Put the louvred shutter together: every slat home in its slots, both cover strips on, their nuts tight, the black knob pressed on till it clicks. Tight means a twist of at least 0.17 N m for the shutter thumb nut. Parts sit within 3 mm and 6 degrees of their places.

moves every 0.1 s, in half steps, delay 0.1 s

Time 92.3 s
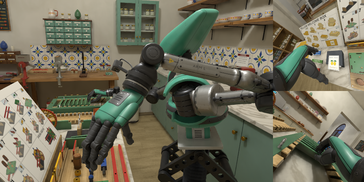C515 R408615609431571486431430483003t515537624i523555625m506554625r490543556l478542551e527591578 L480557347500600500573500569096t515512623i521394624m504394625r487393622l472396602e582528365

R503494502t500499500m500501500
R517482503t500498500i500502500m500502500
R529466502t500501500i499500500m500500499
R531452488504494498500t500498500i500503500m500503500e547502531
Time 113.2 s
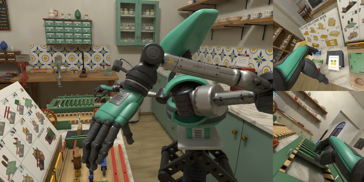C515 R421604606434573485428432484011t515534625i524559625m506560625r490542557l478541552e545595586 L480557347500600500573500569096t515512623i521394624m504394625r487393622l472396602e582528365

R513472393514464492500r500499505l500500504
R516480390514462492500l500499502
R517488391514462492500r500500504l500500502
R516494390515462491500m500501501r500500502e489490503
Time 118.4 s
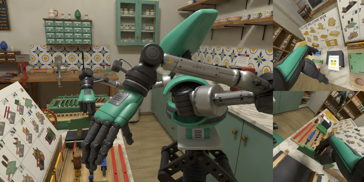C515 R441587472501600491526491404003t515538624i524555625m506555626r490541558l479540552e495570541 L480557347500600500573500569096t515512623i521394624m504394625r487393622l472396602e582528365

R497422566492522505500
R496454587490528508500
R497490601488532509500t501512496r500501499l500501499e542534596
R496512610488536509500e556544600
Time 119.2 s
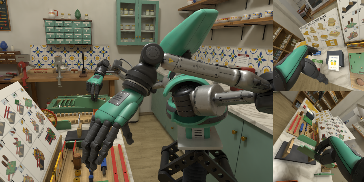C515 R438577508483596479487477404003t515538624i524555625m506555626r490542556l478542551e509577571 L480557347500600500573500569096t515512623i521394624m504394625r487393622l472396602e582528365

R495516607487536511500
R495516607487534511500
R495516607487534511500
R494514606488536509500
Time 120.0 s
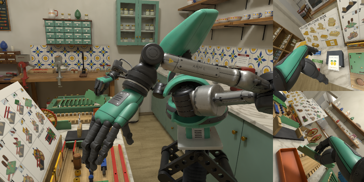C515 R436583548460588476450457425003t515538624i524555625m506555626r490542556l478542551e539586590 L480557347500600500573500569096t515512623i521394624m504394625r487393622l472396602e582528365

R494514606488536509500
R494516606488536509500
R494514606487536511500
R494516606488536512500
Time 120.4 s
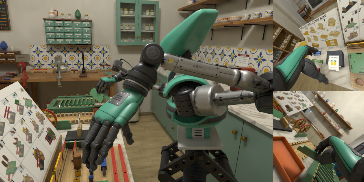C515 R434586573447583480435446446003t515538624i524555625m506555626r490542556l478542551e550587593 L480557347500600500573500569096t515512623i521394624m504394625r487393622l472396602e582528365

R494516606489538510500
R494516606488538509500
R493520604487536511500e518510497
R493536592489532510500
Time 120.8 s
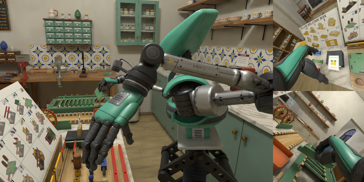C515 R433589595438577488429437469003t515538624i524555625m506555625r490542556l478542551e557589593 L480557347500600500573500569096t515512623i521394624m504394625r487393622l472396602e582528365

R494552576493526507500
R495558546495516504500
R497552520
R501532503
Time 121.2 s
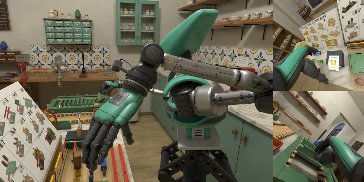C515 R431599608433574494428433483003t515538624i524555625m506555625r490542556l478542551e558594590 L480557347500600500573500569096t515512623i521394624m504394625r487393622l472396602e582528365

R501512498500502500500
hold
hold
hold
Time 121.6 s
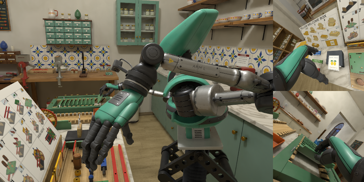C515 R432602608433574494428433484003t515538624i524555625m506555625r490542556l478542551e558596589 L480557347500600500573500569096t515512623i521394624m504394625r487393622l472396602e582528365

R496502502499498506500t501514495i499493497m499492496r500501500
R496504502500496512500t502515495
R497508501
R500510500502498504500
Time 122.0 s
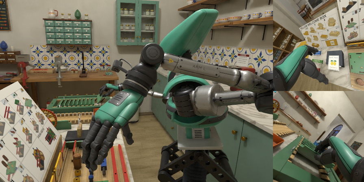C515 R431603609429570493431429483002t515538624i524555625m506555625r490543556l478542551e557598587 L480557347500600500573500569096t515512623i521394624m504394625r487393622l472396602e582528365

R500512500503500502500
R501512498504500500500
R499510495504502500500
R497506493504504500500
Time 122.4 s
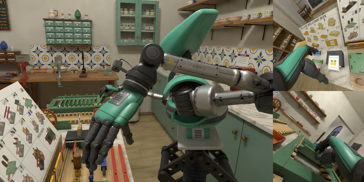C515 R431605608429570495432429481002t515538624i524555625m506555625r490543556l478542551e556600585 L480557347500600500573500569096t515512623i521394624m504394625r487393622l472396602e582528365

R497506489503504502500
R499504490502504501500
R500504493497502501500
R500502500494500499500
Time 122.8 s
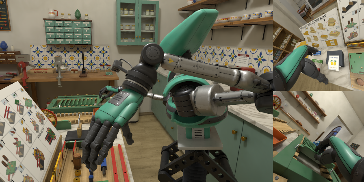C515 R431606607428570498432429482002t515538624i524555625m506555625r490543556l478542551e558601585 L480557347500600500573500569096t515512623i521394624m504394625r487393622l472396602e582528365

R499504502492500498500
R498504503492500498500
R495506504494498499500
R491508504496496500500
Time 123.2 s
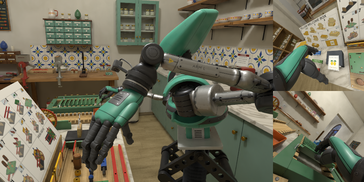C515 R430607607429570494431429486002t515538624i524555625m506555625r490543556l478542551e557601585 L480557347500600500573500569096t515512623i521394624m504394625r487393622l472396602e582528365

R486514503496496500500
R482518503496496502500
R479522499497498505500
R480524497
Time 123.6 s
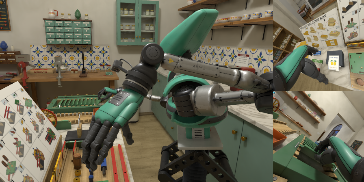C515 R428610608429570490432429486002t515538624i524555625m506555625r490543556l478542551e553602583 L480557347500600500573500569096t515512623i521394624m504394625r487393622l472396602e582528365

R483520497
R488514497499500502500
R493506500
R497502501
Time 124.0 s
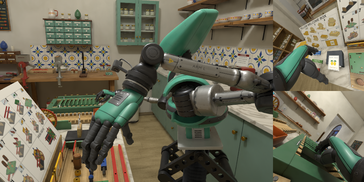C515 R424614607428568489433427486002t515538624i524555625m506555625r490543556l478542551e548603580 L480557347500600500573500569096t515512623i521394624m504394625r487393622l472396602e582528365

R500500500
Rt501515495
hold
Rt500508498i499496499m500496498
R502498501t501500500i500499500m500499500
Rt500499500i500501500m500501500
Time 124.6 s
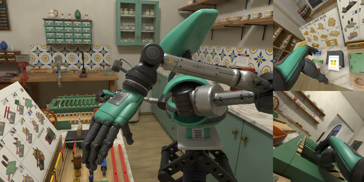C515 R424614607427568489433427486003t515538624i525555625m506555625r490543556l478542551e548604580 L480557347500600500573500569096t515512623i521394624m504394625r487393622l472396602e582528365

R503498502t500499500i500502500m500502500
R511490502t500499500i500503500m500503500
R522476502t500498500i500503500m500503500
R527460493503498499500t500496500i500504500m500504500e536488522
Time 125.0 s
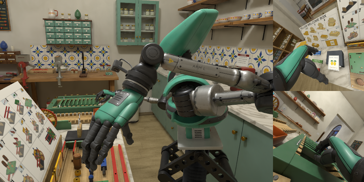C515 R425614607428568489433427486007t515535625i525557625m506557626r490543556l478542551e549604580 L480557347500600500573500569096t515512623i521394624m504394625r487393622l472396602e582528365

R523450477505492496500i500504500m500505500r500500503l500499501e536478529
R515448448509486494500i499503500r500499504l501498505e528472531
R508450421513478489500r500496505l500498504
R505460400517474487500t500499500r500498506l501498506
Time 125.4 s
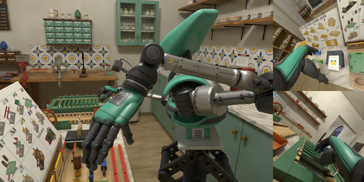C515 R429605603429570489433429481015t515532625i524562625m506562626r490543558l478541552e555600585 L480557347500600500573500569096t515512623i521394624m504394625r487393622l472396602e582528365

R503470392518472485500i500501500r500500504 L500500500
R503482387518470485500r500501503l501499504
R505490388518470485500r500500502
R505498388517470487500l500500501
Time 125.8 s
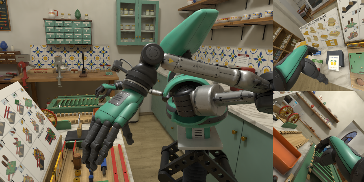C515 R430599582439578486432439460017t515531625i524563625m506563626r490541564l479539558e555594590 L480557347500600500573500569096t515512623i521394624m504394625r487393622l472396602e582528365

R503500387517470487500
R504500385518470485500r500500501
R504500385520470486500
R504500385520470486500
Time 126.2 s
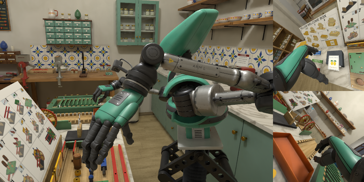C515 R431599559450585485437452439017t515531625i524563625m506563626r490540566l479539559e549592590 L480557347500600500573500569096t515512623i521394624m504394625r487393622l472396602e582528365

R503500387518470485500
R503500387518470485500
R503502387518470485500
R504500385518470485500
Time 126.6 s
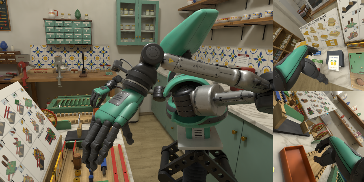C515 R432599536462592487447467422017t515531625i524563625m506563626r490540566l479539559e536591585 L480557347500600500573500569096t515512623i521394624m504394625r487393622l472396602e582528365

R504500385520470486500
R503500384520470486500
R501502386518472485500
R501500386518472485500
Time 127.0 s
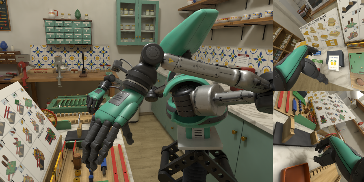C515 R433600513473596494463484409017t515531625i524563625m506563626r490540566l479539559e520588576 L480557347500600500573500569096t515512623i521394624m504394625r487393622l472396602e582528365

R504500385517470487500
R504500385519470488500
R504502385520472486500
R503502384520472486500
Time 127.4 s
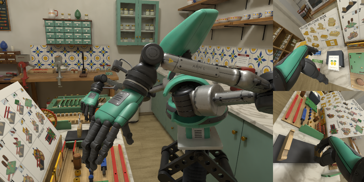C515 R434600490484599502481499402017t515531625i524563625m506563626r490540566l479539559e506583560 L480557347500600500573500569096t515512623i521394624m504394625r487393622l472396602e582528365

R504502383517470487500
R504506385517470487500e460436389
R504512390517472487500e468420387
R502518408515478491500e481424397
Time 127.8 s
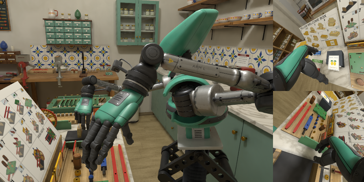C515 R435601467492599512503513401017t515531625i524563625m506563626r490540566l479539559e495573538 L480557347500600500573500569096t515512623i521394624m504394625r487393622l472396602e582528365

R502522431511484493500e496448411
R499518460505490496500e501470440
R499508483501496498500e503488472
hold
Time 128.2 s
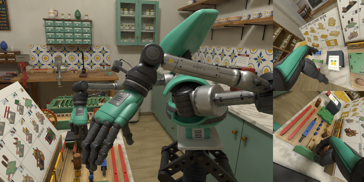C515 R436605453496598521516521404017t515531625i524563625m506563626r490540566l479539559e493561519 L480557347500600500573500569096t515512623i521394624m504394625r487393622l472396602e582528365

hold
hold
R503512499
R503526499e499504509
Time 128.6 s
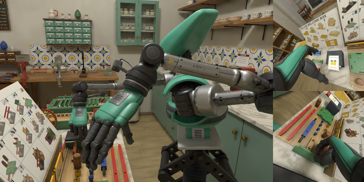C515 R436605452496598520516521404017t515531625i524563625m506563626r490540566l479539559e494560518 L480557347500600500573500569096t515512623i521394624m504394625r487393622l472396602e582528365

R502530504e498502511
R499524509e498500511
R499520509e499502509
R499520509t500504500i500497500m500496500e499502509
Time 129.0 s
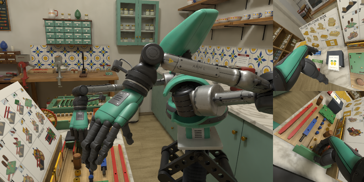C515 R436610453496598520516521404017t515531625i524563625m506563626r490540566l479539559e493561520 L480557347500600500573500569096t515512623i521394624m504394625r487393622l472396602e582528365

R499512506t500506500i500495500m500494500e498498508
R499506506i500495500e498496508
Rt500506500i500495500m500494500e497494505
Rt500505500i500495500m500494500
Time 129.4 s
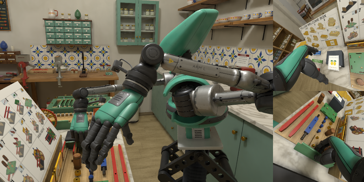C515 R436613454496598520516521404008t515536625i524559625m506558626r490540566l479539559e493561522 L480557347500600500573500569096t515512623i521394624m504394625r487393622l472396602e582528365

Rt500501500i500494500m500499500
R500498500t500504498i499498499m500497498
Rt501510496i499497498m500496497r500500498l500501499
Rt501516495i498496498m500494497r500500497l501500497
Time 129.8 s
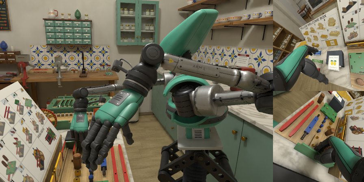C515 R436613455496598520516521404005t515536625i524555626m506556626r490540566l479539559e493560522 L480557347500600500573500569096t515512623i521394624m504394625r487393622l472396602e582528365

Rt501516495i499495498m500493497l501501497
R502498501t501514495i499494498r500500497
R502492508497498501500r500500497l501500498
R502488515494498499500l500500498e498492527
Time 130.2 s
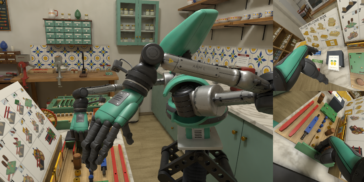C515 R436613455496598520516521404003t515539625i524556626m507556626r490540563l479539557e493560522 L480557347500600500573500569096t515512623i521394624m504394625r487393622l472396602e582528365

R501484522492500498500r500500497l500500498e498488534
R501482522492500498500e498488534
R503476523489500498500r500501497l500501498e498492538
R503468523488498497500e501490540
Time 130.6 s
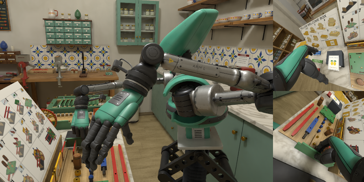C515 R436610458497599516517516403003t515538624i524556625m507556626r490540560l479540554e492559528 L480557347500600500573500569096t515512623i521394624m504394625r487393622l472396602e582528365

R503456525485498498500e501488545
R507454527484498495500r499501498l500501498e502492543
R506456525484498495500
R505464522488498497500
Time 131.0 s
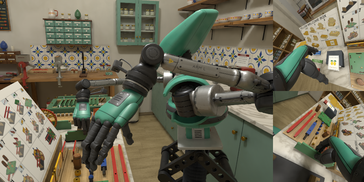C515 R437603462498600506518506402003t515538624i524556625m507556626r490541558l479541552e492557537 L480557347500600500573500569096t515512623i521394624m504394625r487393622l472396602e582528365

R502480513492500498500r500501499
R501492505
hold
hold
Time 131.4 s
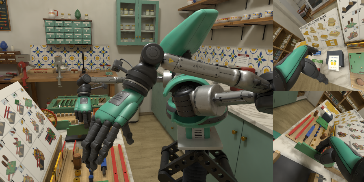C515 R437598465500600500519500402003t515538624i524556625m507556626r490542556l478541551e493557541 L480557347500600500573500569096t515512623i521394624m504394625r487393622l472396602e582528365

hold
R500474507499502502500
R501448517499504502500
R500420531496508502500
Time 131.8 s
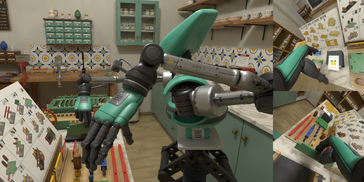C515 R437595466499600499518499402003t515538624i524556625m507556626r490543556l478541551e493556542 L480557347500600500573500569096t515512623i521394624m504394625r487393622l472396602e582528365

R503410542495512504500e510464548
R503420565490518508500e522472579
R504446586488524509500e535490601
R503478607485528509500e550514615
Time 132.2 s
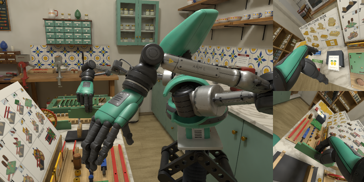C515 R437579476495600495508495400003t515538624i524556625m507556626r490543556l478541551e495550552 L480557347500600500573500569096t515512623i521394624m504394625r487393622l472396602e582528365

R503500614484530511500e565526619
R502512616483532513500
R502516616484532511500
R503514614484532511500t502513495
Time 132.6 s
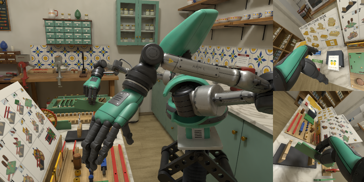C515 R437579498484598486488484402003t516538624i524556625m507556626r490543556l478541551e507554575 L480557347500600500573500569096t515512623i521394624m504394625r487393622l472396602e582528365

R503514614484532511500e590524576
R503514614483532513500e592518568
R501514613483530513500e594516557
R501516613484530511500e590514548
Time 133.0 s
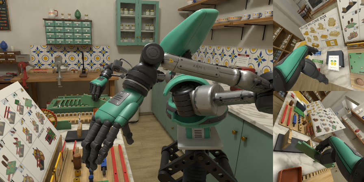C515 R437582521472594480468471410003t516538624i524556625m507555626r490543556l478541551e525559591 L480557347500600500573500569096t515512623i521394624m504394625r487393622l472396602e582528365

R501512613484532511500
R501516613484532511500
R502514611483532513500
R501514613483532513500
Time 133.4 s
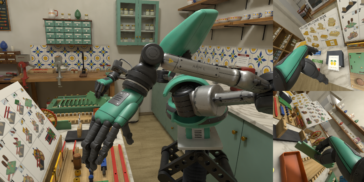C515 R437585544459588477453458422003t516538624i524556625m507555626r490543556l478541551e543562599 L480557347500600500573500569096t515512623i521394624m504394625r487393622l472396602e582528365

R501514613483532513500
R501516613483532513500
R501516613483532513500
R501516613484532511500
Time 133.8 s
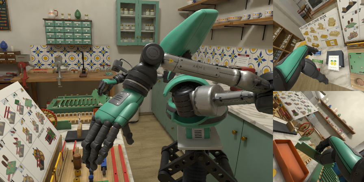C515 R437587566446581477442445440003t516538624i524556625m507555626r490543556l478541551e557562602 L480557347500600500573500569096t515512623i521394624m504394625r487393622l472396602e582528365

R501514613484532511500
R501514610484532514500
R500514608484532514500
R499514602486530512500
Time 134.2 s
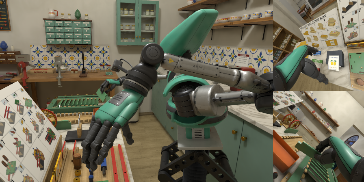C515 R437590589435574481436434460003t516538624i524556625m507555626r490543556l478541551e565562603 L480557347500600500573500569096t515512623i521394624m504394625r487393622l472396602e582528365

R499512593487528511500
R500524584488524509500
R500540573489520510500e500570481
R499556551491516506500e494578475
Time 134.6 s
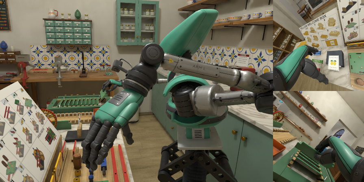C515 R437594608427567487436426479003t516538624i524556625m507555626r490543556l478541551e567569602 L480557347500600500573500569096t515512623i521394624m504394625r487393622l472396602e582528365

R501558526e494568475
R499540506
R498520499
hold
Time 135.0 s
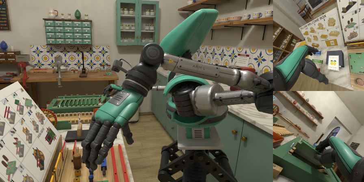C515 R437604613425566489436425484003t516538624i524556625m507555626r490543556l478541551e566582597 L480557347500600500573500569096t515512623i521394624m504394625r487393622l472396602e582528365

R501498498
hold
hold
R497498501503498502500
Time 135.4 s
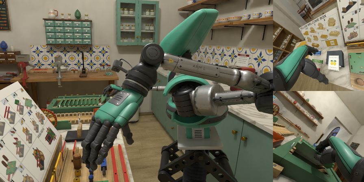C515 R437604613425566490436425484003t516538624i524556625m507555626r490543556l478541551e566582597 L480557347500600500573500569096t515512623i521394624m504394625r487393622l472396602e582528365

R497498501508494502500
R497504501510494503500e491516492
R498508499508498502500
R499514497e499522490
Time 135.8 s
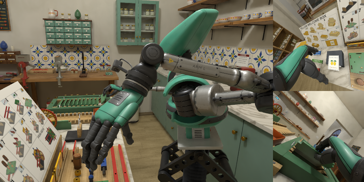C515 R437604613424565490438424479003t516538624i524556625m507555626r490543556l478541551e565583597 L480557347500600500573500569096t515512623i521394624m504394625r487393622l472396602e582528365

R501512498504502500500e501518491
R499510497504502500500e501518491
R497504493504504500500e502514492
R499506490502504501500
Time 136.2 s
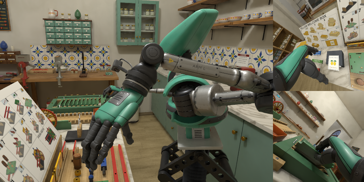C515 R436606613424565493438425477002t516538624i524556626m507555626r490543556l478541551e565587595 L480557347500600500573500569096t515512623i521394624m504394625r487393622l472396602e582528365

R499502490
R500502496497502501500
R498504499494500499500t500513496m499494497e497510493
R499506502492500498500e494514491
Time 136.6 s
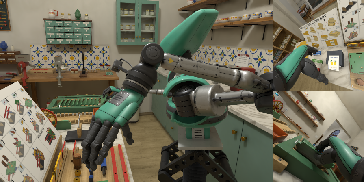C515 R436607612424565495438425479002t516538624i524556625m507555626r490543556l478541551e565589594 L480557347500600500573500569096t515512623i521394624m504394625r487393622l472396602e582528365

R498506503492500498500e492514490
R496506502494498499500
R492506505496496500500
R491508504496496502500
